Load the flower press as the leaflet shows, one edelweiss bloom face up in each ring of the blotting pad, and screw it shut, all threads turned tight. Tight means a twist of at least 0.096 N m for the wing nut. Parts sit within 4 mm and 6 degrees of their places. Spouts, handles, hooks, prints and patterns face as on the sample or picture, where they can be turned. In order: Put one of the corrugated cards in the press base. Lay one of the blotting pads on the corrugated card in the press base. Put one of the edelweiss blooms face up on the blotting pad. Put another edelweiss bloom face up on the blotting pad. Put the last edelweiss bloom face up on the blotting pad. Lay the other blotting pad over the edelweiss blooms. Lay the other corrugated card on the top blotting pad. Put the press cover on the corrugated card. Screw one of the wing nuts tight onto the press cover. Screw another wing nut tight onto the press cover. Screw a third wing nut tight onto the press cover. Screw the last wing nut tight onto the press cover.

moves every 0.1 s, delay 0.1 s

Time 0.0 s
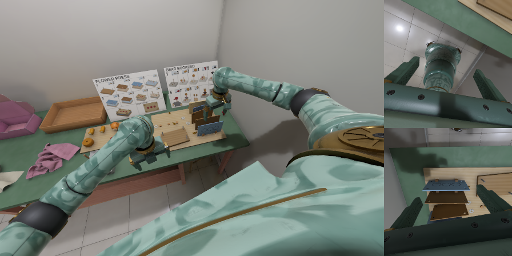C552 R530624365500600500411499454110e589565323 L462626303501600500589499545110e413590253

hold
B501501499
B504502498
B507504496
B510506494
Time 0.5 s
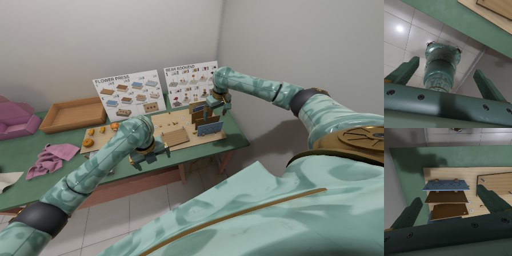C552 R530624365499600500411499454110e589565323 L462626303501600500589499545110e413590253

R499500500 L499500500 B514507492
B517509490
B520511488
B523512486
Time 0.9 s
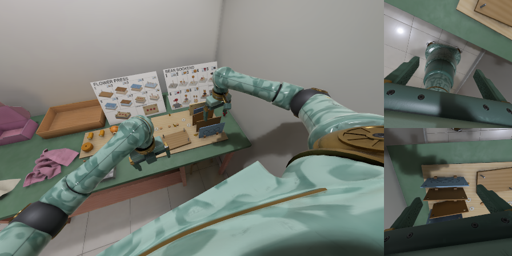C552 R530624365500600500411499454110e589565323 L462626303501600500589499545110e413590253

B525513485
B526514485
B528514484
B529515483
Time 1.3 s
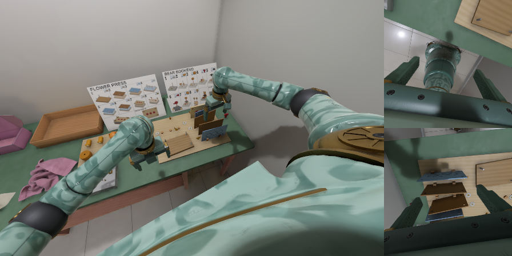C552 R530624365500600500411499454110e589565323 L462626303501600500589499545110e413590253

B529515482
B529515483
B529515483
B528515484
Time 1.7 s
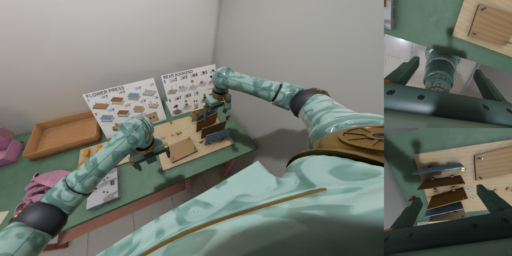C552 R530624365500600500411499454110e589565323 L462626303501600500589499545110e413590253

B526514484
B525513485
B523512487
B520511488
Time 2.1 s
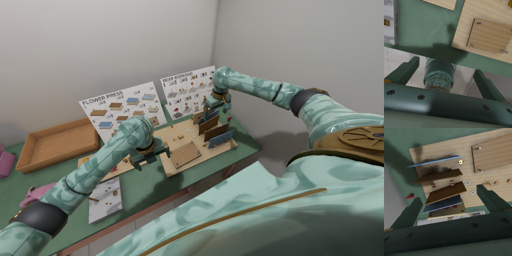C552 R530624365500600500411499454110e589565323 L462626303501600500589499545110e413590253

B517509490
R501499499 B514508492
B511506494
B508504495
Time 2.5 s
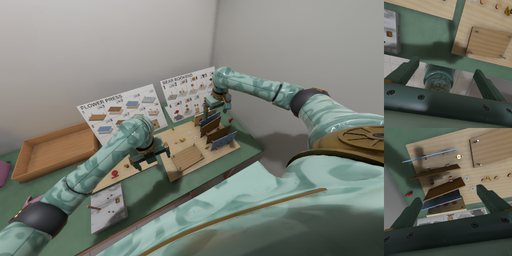C552 R530624365500600500411499454110e589565323 L462626303501600500589499545110e413590253

hold
hold
hold
hold
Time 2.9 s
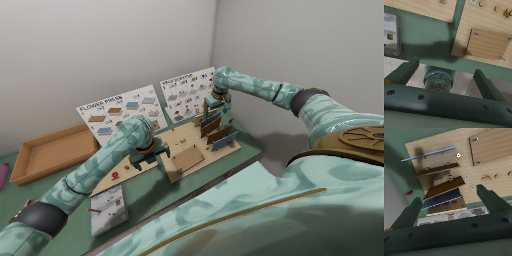C552 R530624365500600500411499454110e589565323 L462626303501600500589499545110e413590253

hold
hold
hold
Re501501501 Le498500502
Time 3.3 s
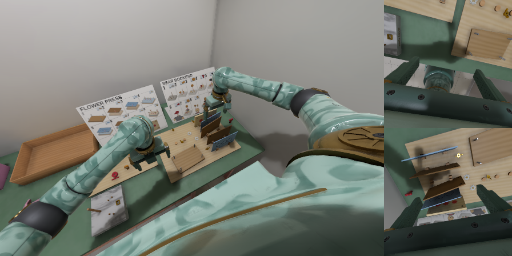C552 R530624365500600500411499454110e589565323 L462626303501600500589499545110e413590253

R500498499e501503501 L500499499e496501504
Re502505502 L500498500e495502506
Re502507502 Le494503508
R500499500e502508503 Le492503510
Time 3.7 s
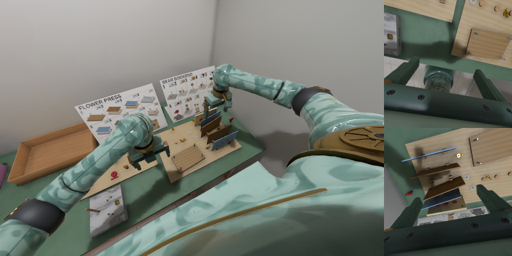C552 R530620364500600500411500454110e590563323 L462622303501600500589499545110e411587255

Re502509504 Le491503511
Re502510504 Le491503512
Re502511504 Le491502512
Re502511504 Le491501512
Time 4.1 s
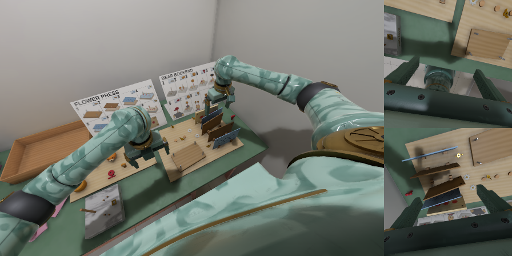C552 R531611363500600500411500454110e592559324 L463613302500600500589500545110e408580258

Re501511504 Le492501512
Re501511504 Le493502512
Re501511504 Le493502511
Re501510504 L500500500e494501510
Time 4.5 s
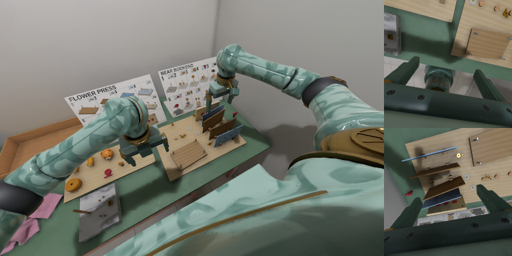C552 R532602362500600500411500454110e593555324 L464605300500600500589500545110e406572262

R499500499e501508503 Le495501509
Re500507503 Le496501507
R500500500e500505502 Le497501505
R501501500e499504502
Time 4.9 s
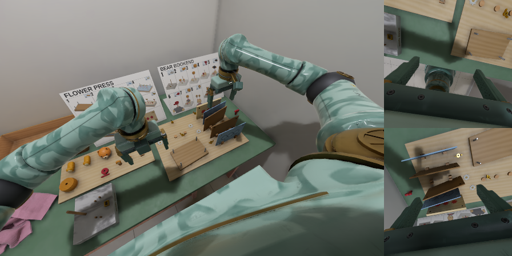C552 R532596360500600500411500454110e594552324 L464599299500600500589500545110e404566264

L500501500
R500500499
hold
hold
hold
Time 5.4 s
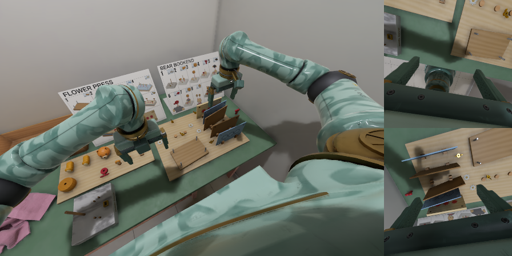C552 R532596360500600500411500454110e594552324 L465598299500600500589500545110e404566264

R501504504500492500460 L506502504500509500500e504498504
R502508508500482500460 L512505509500520500500e509497508
R504512513500472500460 L519508514500531500500e519503511
R505515516500464500460 L524510518501539500500e526507512
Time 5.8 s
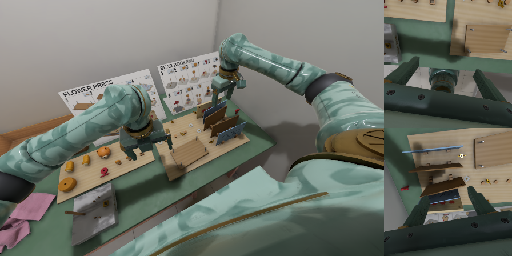C552 R533599364500600499425499433067e593555324 L469600302500600500598500519110e409565267

R506516518501460500460 L527511519501543500500e531509511
R506516518501460500487 L526511519500544500500e532510509
R505517517501459500500 L526511519500544500500e534511508
R505518517500459500500 L525510519501541500500e532510506
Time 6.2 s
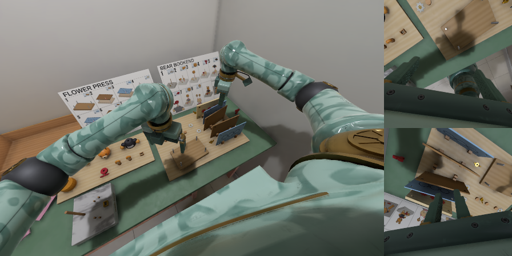C552 R535606372499600500478499403024e589562324 L481605311500600499589499454110e423569271

R505518515500460502500 L520508515501532500500e525505505
R503519511500460504500 L514506510501523500500e515499504
R501520505498462507500 L507502505501512500500
R501519502497466508500
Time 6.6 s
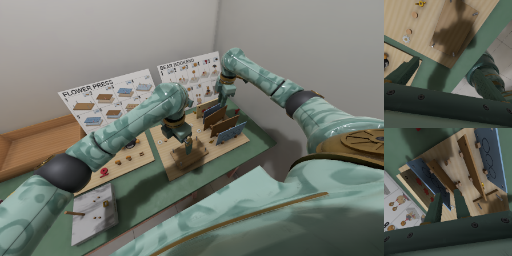C552 R537615377494600496536498407024e585568323 L487608316500600500567500426110e431570273

R500515500498474507500
R500510500499483505500
R500505499499491503500 L500500499
hold
